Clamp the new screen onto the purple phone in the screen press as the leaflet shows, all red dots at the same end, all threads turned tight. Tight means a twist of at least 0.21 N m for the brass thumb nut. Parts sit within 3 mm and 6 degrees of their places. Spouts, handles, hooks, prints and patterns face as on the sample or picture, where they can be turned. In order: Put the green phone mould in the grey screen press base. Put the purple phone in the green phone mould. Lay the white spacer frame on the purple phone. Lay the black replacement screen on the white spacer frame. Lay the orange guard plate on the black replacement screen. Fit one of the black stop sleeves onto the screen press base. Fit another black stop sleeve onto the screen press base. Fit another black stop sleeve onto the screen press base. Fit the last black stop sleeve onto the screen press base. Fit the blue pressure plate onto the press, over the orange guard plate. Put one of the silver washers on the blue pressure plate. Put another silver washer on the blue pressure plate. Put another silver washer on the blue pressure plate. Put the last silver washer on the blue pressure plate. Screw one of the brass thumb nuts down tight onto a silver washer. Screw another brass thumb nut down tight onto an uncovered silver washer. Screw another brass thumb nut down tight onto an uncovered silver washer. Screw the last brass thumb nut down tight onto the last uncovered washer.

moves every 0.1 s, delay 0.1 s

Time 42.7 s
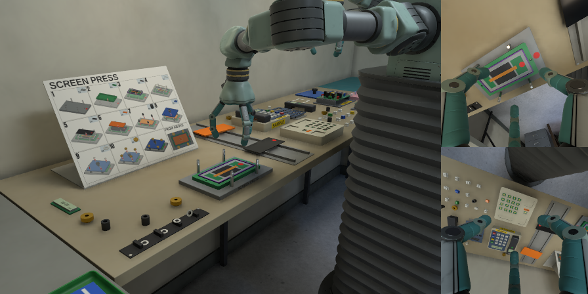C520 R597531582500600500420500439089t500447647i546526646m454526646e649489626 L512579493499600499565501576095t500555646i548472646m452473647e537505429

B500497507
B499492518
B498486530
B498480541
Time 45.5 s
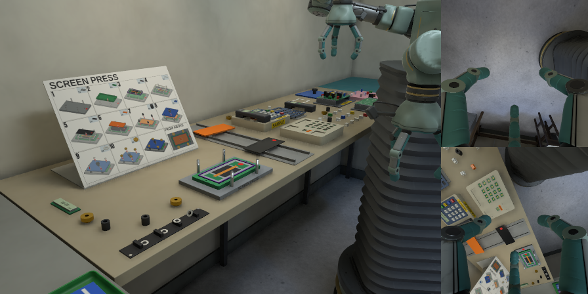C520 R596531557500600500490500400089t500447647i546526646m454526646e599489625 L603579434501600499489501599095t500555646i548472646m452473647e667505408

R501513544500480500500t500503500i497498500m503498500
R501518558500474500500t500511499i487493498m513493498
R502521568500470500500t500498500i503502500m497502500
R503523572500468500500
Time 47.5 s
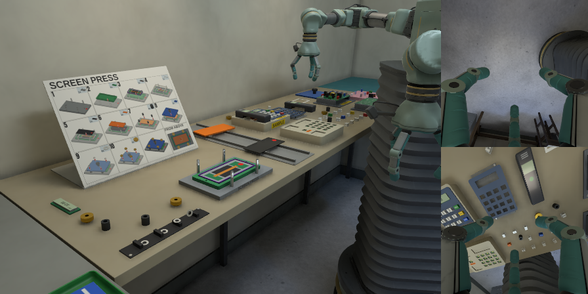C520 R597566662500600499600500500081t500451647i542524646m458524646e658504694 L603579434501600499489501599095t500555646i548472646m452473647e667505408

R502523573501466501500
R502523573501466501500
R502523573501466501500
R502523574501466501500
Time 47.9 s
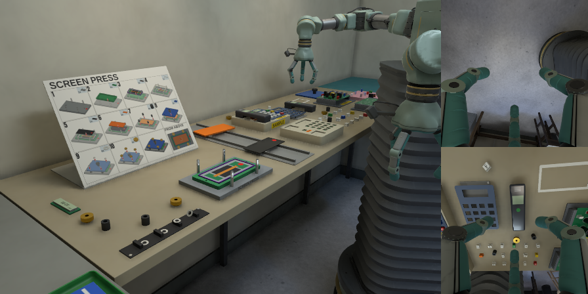C520 R597573685500600499594500535081t500451647i542524646m458524646e666506697 L603579434501600499489501599095t500555646i548472646m452473647e667505408

R502524573501466500500
R502526571500467500500
R502535562500471500500
R502543551501476501500e480512495
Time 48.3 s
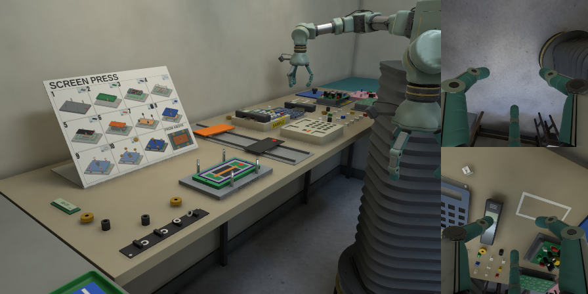C520 R598583710501600499573500569081t500451647i542524646m458524646e665509696 L603579434501600499489501599095t500555646i548472646m452473647e667505408

R502545533501484501500
R501539519501491501500
R501526508
hold
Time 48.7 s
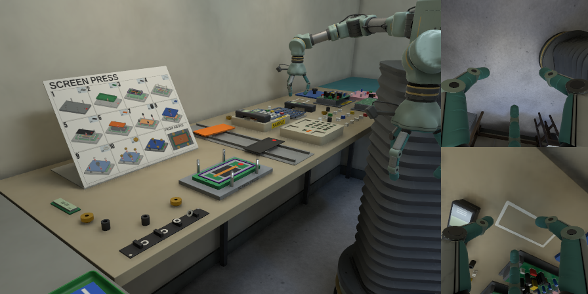C520 R598596718500600499563500578081t500451647i542524646m458524646e661513695 L603579434501600499489502599095t500555646i548472646m452473647e666505408

hold
hold
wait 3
R500498499
R500498498
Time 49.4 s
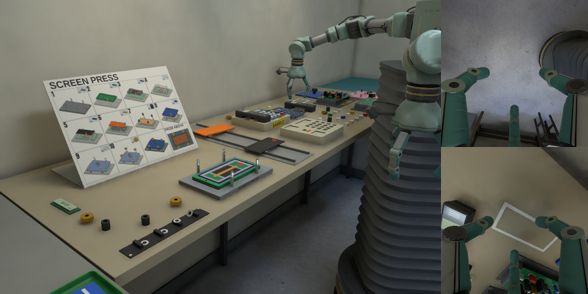C520 R598598719500600500562500578081t500451647i542524646m458524646e660514695 L603579434501600499489502599095t500555646i548472646m452473647e667505408

hold
hold
hold
hold
R501506499
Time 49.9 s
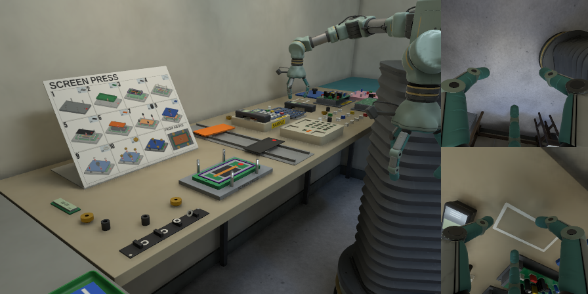C520 R598598718500600500562500578081t500451647i542524646m458524646e660514695 L603579434501600499489501599095t500555646i548472646m452473647e666505408

R501513498501499500500
R501518498
R501517498
R501515499
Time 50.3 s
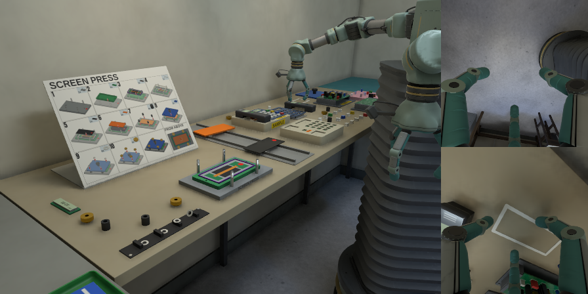C520 R598602718500600500561500579081t500451647i542524646m458524646e659515694 L603579434501600499489501599095t500555646i548472646m452473647e666505408

R501512499
hold
R501503500
hold
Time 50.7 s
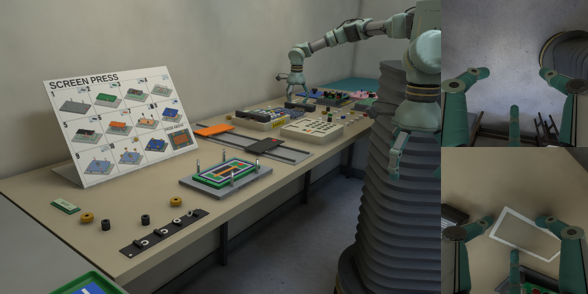C520 R598605718500600500561500579081t500451647i542524646m458524646e658517694 L603579434501600499489501599095t500555646i548472646m452473647e666505408

Rm500500501
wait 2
Rt500505500i496497501m504497501
R501500500m504497500
Rt500505500i496497500
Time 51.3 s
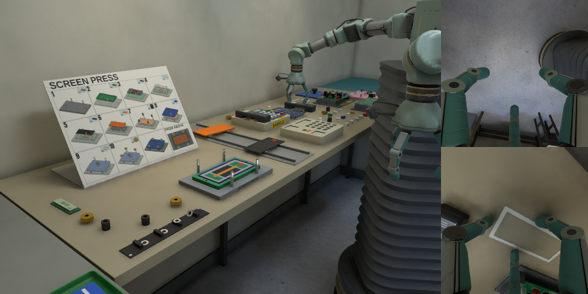C520 R598605718500600500561500579080t500452647i541524646m458524647e657517694 L603579434501600499489501599095t500555646i548472646m452473647e666505408

Rt500505500i496498500m505498500
Rt500505500i496498500m505498500
Ri496498500
Ri496498500m504497500
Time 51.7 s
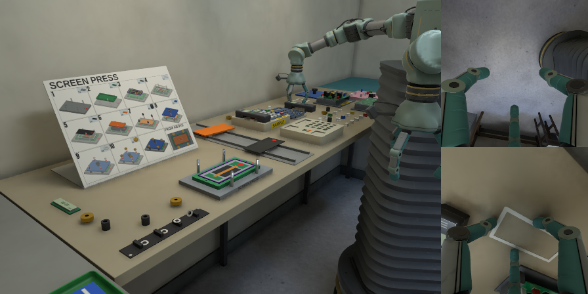C520 R598605718500600500561500579069t500459647i537521647m462522647e657517694 L603579434501600499489501599095t500555646i548472646m452473647e666505408

Rt500502500i498499500m502499500
Rt500504499i495497499m505497499
hold
hold
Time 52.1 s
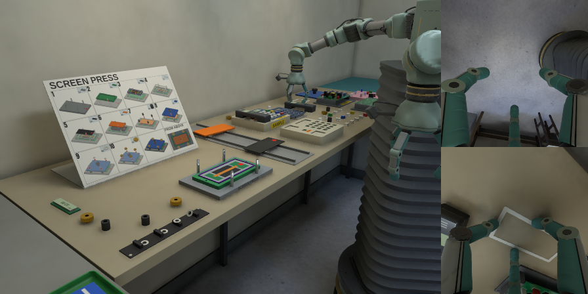C520 R598605718500600501561499579065t500463646i537520647m462521646e657517694 L603579434501600499489501599095t500555646i548472646m452473647e666505409

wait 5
R501499499
R501497499
R501494499
R501489500
R501481500
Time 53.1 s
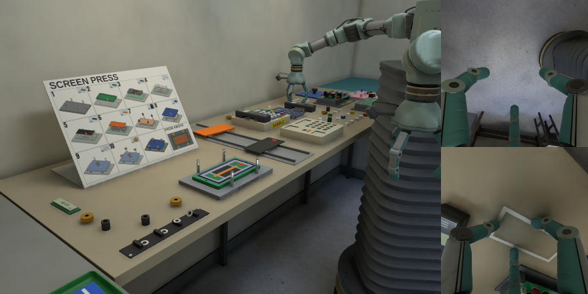C520 R598604718500600500561500579064t500463646i537520646m462521646e658517694 L603579434501600499489502599095t500555646i548472646m452473647e666505408

R501472500
R501460499
R502452500
R501453499
